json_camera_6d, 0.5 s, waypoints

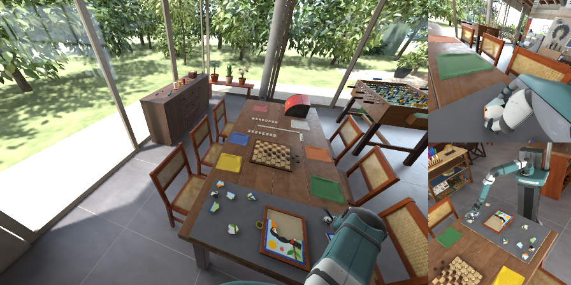R 708 472 958, -4 42 90, 99 -10 9, 33, tips 15 13 124, 15 79 125, 6 44 63. Base. Camera 1744, 0 -80 -61
{"arm": {"position": [0.708, 0.472, 0.958], "rotation": [-0.129, -0.901, 0.415, 0.991, -0.099, 0.094], "gripper": 0.033, "thumb": [0.015, 0.013, 0.124], "index": [0.015, 0.079, 0.125], "middle": [0.006, 0.044, 0.063]}, "base": [0.000, 0.000, 0.000]}

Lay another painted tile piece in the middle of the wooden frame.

{"arm": {"position": [0.706, 0.458, 0.946], "rotation": [-0.051, -0.943, 0.329, 0.999, -0.043, 0.032], "gripper": 0.018, "thumb": [0.017, 0.024, 0.123], "index": [0.016, 0.068, 0.124], "middle": [0.006, 0.044, 0.063]}, "base": [0.000, 0.000, 0.000]}
